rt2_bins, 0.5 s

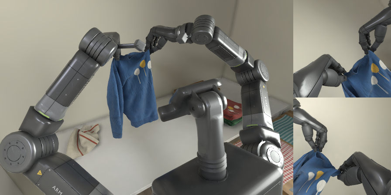R 534 -67 494, 56 32 -76, 66 38 65, 0, tips 14 36 125, 21 51 126, 3 51 128, -13 47 121, -28 49 110. L 534 66 494, 58 -27 -77, -69 32 -64, 0, tips 15 -39 125, 21 -54 127, 3 -53 126, -12 -47 122, -28 -49 110. Base. Camera -68 251 675, 77 -38 -51, -47 -88 -5

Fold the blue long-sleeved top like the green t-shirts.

0 128 127 128 129 128 128 254 128 128 128 128 128 128 128 128 128 128 128 128 128 128 128 128 127 128 128 128 128 255 128 128 128 128 128 128 128 128 128 128 128 128 128 128 128 82 89 126
